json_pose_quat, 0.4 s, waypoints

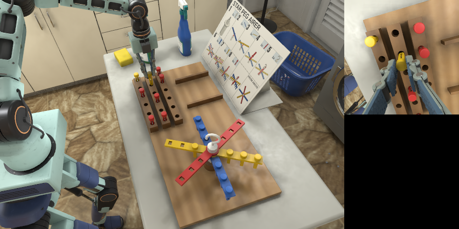R 423 355 124, 0 0 -100, 99 12 0, 19. Base. Camera 419 -509 843, 6 65 -76, 98 -18 -8
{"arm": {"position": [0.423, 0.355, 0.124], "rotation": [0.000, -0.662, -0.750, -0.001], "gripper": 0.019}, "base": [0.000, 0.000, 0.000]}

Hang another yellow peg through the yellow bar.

{"arm": {"position": [0.436, 0.283, 0.177], "rotation": [0.001, -0.585, -0.811, 0.001], "gripper": 0.000}}
